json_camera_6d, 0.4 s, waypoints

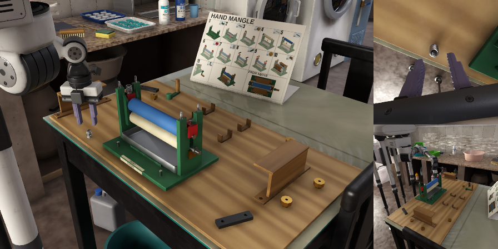R -306 -12 1117, 2 87 49, 99 4 -12, 36. Base. Camera 609, 0 -87 -49
{"arm": {"position": [-0.306, -0.012, 1.117], "rotation": [0.125, -0.485, 0.866, 0.992, 0.045, -0.119], "gripper": 0.036}, "base": [0.000, 0.000, 0.000]}

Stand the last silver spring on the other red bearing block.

{"arm": {"position": [-0.307, 0.023, 1.141], "rotation": [0.117, -0.486, 0.866, 0.993, 0.052, -0.105], "gripper": 0.036}, "base": [0.000, 0.000, 0.000]}
